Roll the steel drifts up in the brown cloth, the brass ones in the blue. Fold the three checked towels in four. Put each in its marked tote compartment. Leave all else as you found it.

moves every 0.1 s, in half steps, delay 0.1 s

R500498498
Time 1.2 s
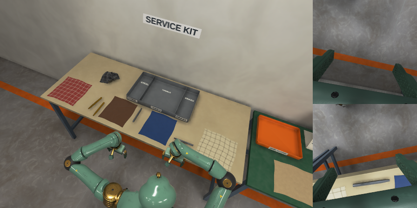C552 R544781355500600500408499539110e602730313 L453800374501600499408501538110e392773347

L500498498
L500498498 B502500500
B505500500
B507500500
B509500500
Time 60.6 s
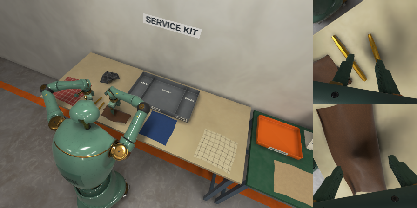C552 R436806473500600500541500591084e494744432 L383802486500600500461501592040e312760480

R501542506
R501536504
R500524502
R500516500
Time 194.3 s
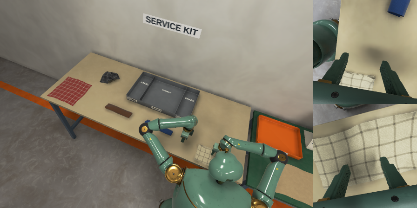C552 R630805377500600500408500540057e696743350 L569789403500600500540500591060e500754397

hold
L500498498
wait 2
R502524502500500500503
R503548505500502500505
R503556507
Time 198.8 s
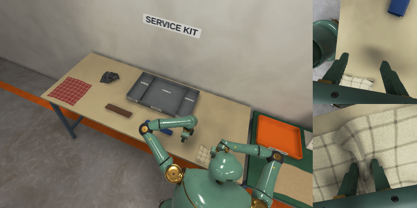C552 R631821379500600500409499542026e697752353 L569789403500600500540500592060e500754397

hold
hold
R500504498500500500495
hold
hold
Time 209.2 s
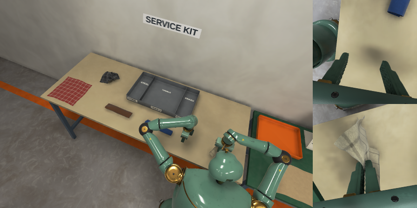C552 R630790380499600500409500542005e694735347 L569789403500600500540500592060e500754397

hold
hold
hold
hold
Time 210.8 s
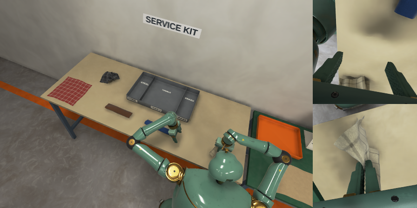C552 R630790380499600500409499542005e694735347 L560795407542589483540499592080e479770380

hold
L500498500
hold
hold
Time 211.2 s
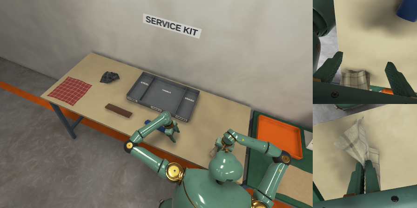C552 R630790380499600500409500542005e694735347 L558795407549585480540498592080e477771376

hold
hold
hold
hold
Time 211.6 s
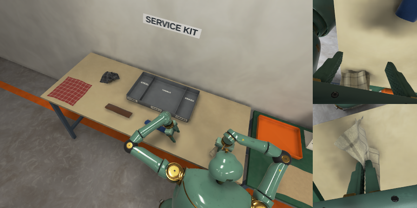C552 R630790380499600500409500542005e694735347 L558795407549585480540498592080e477771376

hold
R465494517505500509500
R430488533509500520500
R415486537510500526500
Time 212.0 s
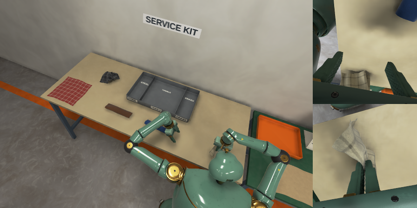C552 R625790382495600502409494542005e693736348 L558795407549585480540498592080e477771376

R415486535510500528500
R413492535512500528500
R409502536512500526500
R407504536512500526500
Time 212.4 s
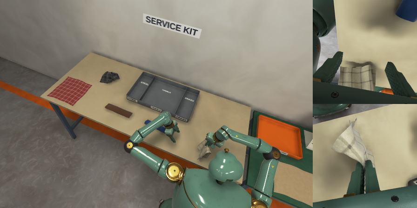C552 R606788390476597510412474541005e686741355 L558795407549585480540498592080e477771376

R414504533510500526500
R444514520509500522500
R477524506506500513500
R505526497503500507500
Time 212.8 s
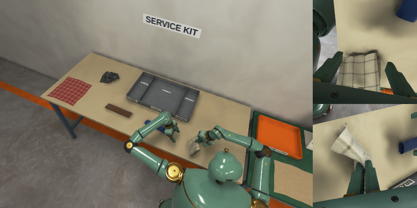C552 R592790396461591515418458538005e679748360 L558795408549585480540498592080e477771376

R520522491
R524520490
R524520488
R528522488
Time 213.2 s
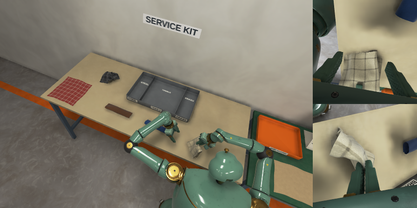C552 R596796395459590516418456538005e684752360 L558795407549585480540498592080e477771376

R530524487
R533526485
R533526485
R532528487
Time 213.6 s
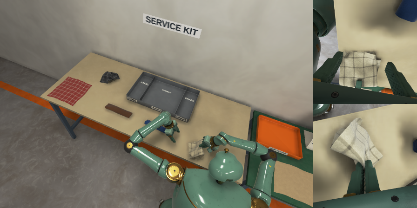C552 R602801392459590516418456538005e691756358 L558795408549585480540498592080e477771376

R530528487498500498500
R530528487497500495500
R530528487497500493500
R530526487497500491500
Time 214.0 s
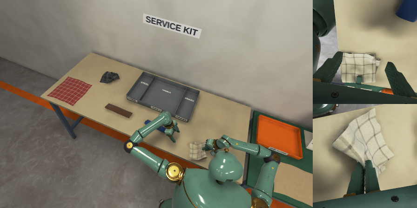C552 R609808389461591515418458539005e697759355 L558795407549585480540498592080e477771376

R530524487496500489500
R530524487494500487500
R528524488494500485500
R528520488494500485500
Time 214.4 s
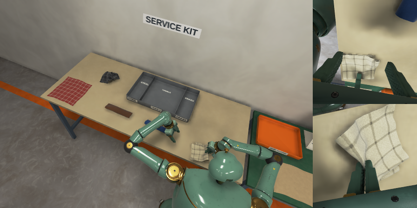C552 R616813387469594512415467540005e699759354 L558795407549585480540498592080e477771376

R528516488495500483500
R528516488495500483500
R524514490495500483500
R515508492496500489500
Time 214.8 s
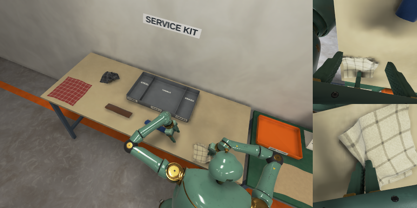C552 R622817384481598508411479541005e699756353 L558795407549585480540498592080e477771376

hold
R502500498
hold
hold
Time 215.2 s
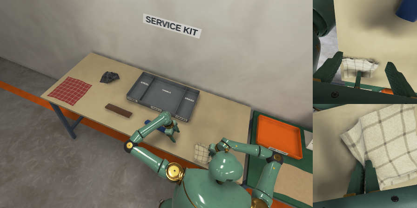C552 R623818384484598506411482541005e698755353 L558795407549585480540498592080e477771376

R500500500500500498508
R500500498500500498521
R500498498498500498500
R500494498498500498507
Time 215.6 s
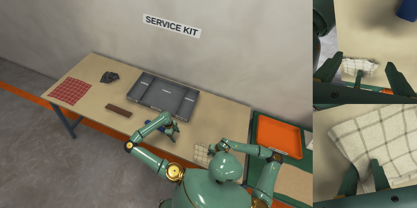C552 R623818384485599506410483541026e698755354 L558795408549585480540498592080e477771376

R500480498
R502464498500500498508
R504456499
R500452498498500498519
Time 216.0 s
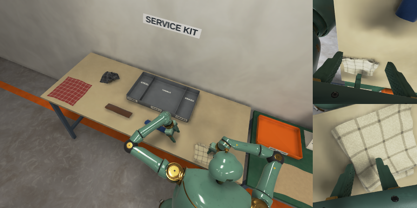C552 R624813384486599506410485541041e697752353 L558795407549585480540498592080e477771376

R485442492497500493500
R468430487497500491520
R460426484497500491500
R464430484497500491500
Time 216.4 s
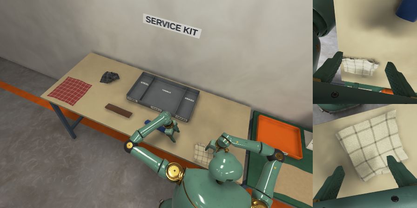C552 R619800382490599504410490542080e692744352 L558795407549585480540498592080e477771376

R477456490
hold
hold
hold
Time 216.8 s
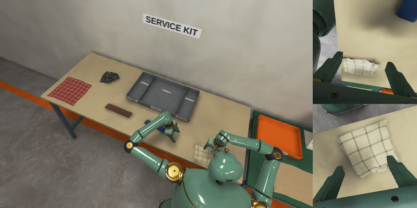C552 R615792380494600503409493542080e686737352 L558795407549585480540498592080e477771376

hold
hold
R517498495498516500500 L515506496503504505500
R532498489498532500497 L531512495507510509500
R541498486498536500500 L540512492508512511500
